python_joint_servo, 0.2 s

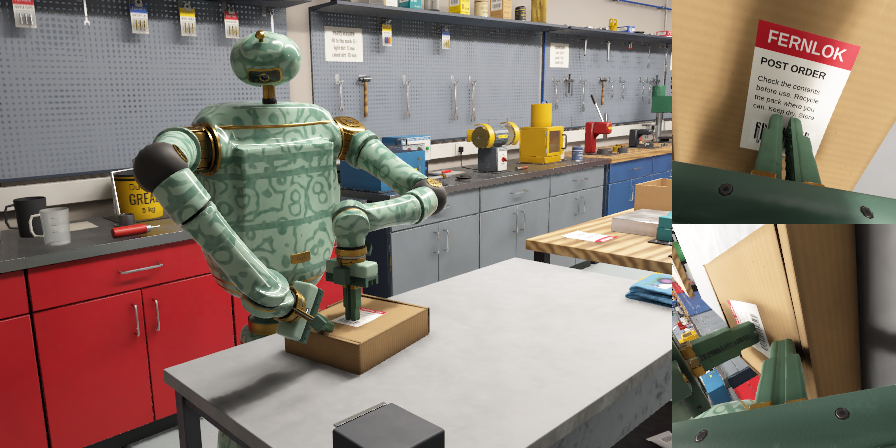R joints 98 36 -147 98 -154 -38 140, 382 -111 77, -15 81 -57, 11 -56 -82, 0. L joints 68 10 -90 100 95 -107 44, 364 -24 77, 2 -3 -100, 98 19 2, 5. Torso joints 382. Base. Camera 1315 -855 525, -75 63 -19, 65 76 -4
right.servo_j([1.715, 0.634, -2.560, 1.707, -2.695, -0.656, 2.446])
right.gripper.move(0.000)
left.servo_j([1.179, 0.182, -1.563, 1.739, 1.666, -1.873, 0.768])
left.gripper.move(0.005)
torso.move(0.382)
base.move(0.000, 0.000, 0.000)

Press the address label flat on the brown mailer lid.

right.servo_j([1.711, 0.629, -2.560, 1.703, -2.696, -0.653, 2.446])
left.servo_j([1.176, 0.150, -1.559, 1.699, 1.659, -1.863, 0.754])
left.gripper.move(0.008)
